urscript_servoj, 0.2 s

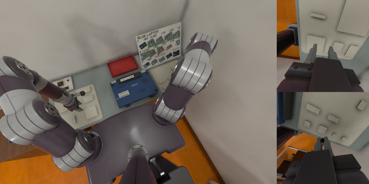R joints 52 24 63 70 -1 22 -85, 282 -476 93, 0 -1 -100, 55 -83 0, 12. L joints 15 37 31 106 -2 6 76, 366 273 102, 0 0 -100, 100 0 0, 40. Torso joints 818. Base. Camera -3 -25 866, 37 -16 -91, -40 -92 0
servoj([0.9112, 0.4245, 1.0990, 1.2284, -0.0143, 0.3840, -1.4824]) # right
rq_move(222) # right
servoj([0.2677, 0.6425, 0.5410, 1.8569, -0.0271, 0.1041, 1.3283]) # left
rq_move(146) # left
set_torso([0.818])
set_base([0.000, 0.000, 0.0000])

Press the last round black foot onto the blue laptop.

servoj([0.8116, 0.3092, 1.1751, 1.3638, 0.0012, 0.2963, -1.3361]) # right
rq_move(236) # right
servoj([0.2677, 0.6427, 0.5408, 1.8569, -0.0240, 0.1042, 1.3252]) # left
set_base([0.000, 0.000, 0.0002])
